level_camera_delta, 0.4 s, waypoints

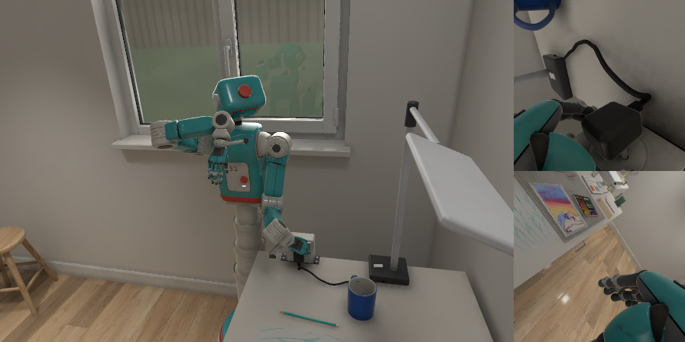R -130 452 987, 0 100 0, -24 0 -97, 63, tips 10 -8 81, 14 69 82, 3 70 83, -8 70 80, -19 69 68. L 99 767 1017, 8 75 66, -90 -23 37, 49, tips 13 -1 82, 15 -60 82, 4 -60 82, -7 -27 43, -14 -26 39. Camera 827, -2 41 91, 100 6 0

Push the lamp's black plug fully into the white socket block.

R500500501500500500500 L499501481501499499499t496499500i500500500m500500500r500500500l500501500
